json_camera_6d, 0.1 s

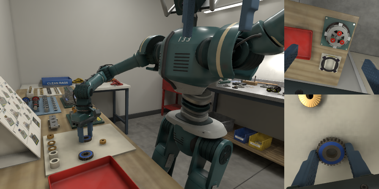R -253 191 752, -3 97 23, -39 20 -90, 46. L 128 -122 305, -3 97 23, 51 21 -83, 110. Base. Camera 379, 3 -97 -23
{"right": {"position": [-0.253, 0.191, 0.752], "rotation": [0.922, 0.114, -0.371, -0.387, 0.197, -0.901], "gripper": 0.046}, "left": {"position": [0.128, -0.122, 0.305], "rotation": [0.859, -0.089, 0.505, 0.512, 0.210, -0.833], "gripper": 0.110}, "base": [0.000, 0.000, 0.000]}

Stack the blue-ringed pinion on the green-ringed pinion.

{"right": {"position": [-0.253, 0.182, 0.750], "rotation": [0.922, 0.114, -0.370, -0.386, 0.196, -0.901], "gripper": 0.036}, "left": {"position": [0.128, -0.122, 0.305], "rotation": [0.859, -0.089, 0.505, 0.512, 0.210, -0.833], "gripper": 0.110}, "base": [0.000, 0.000, 0.000]}
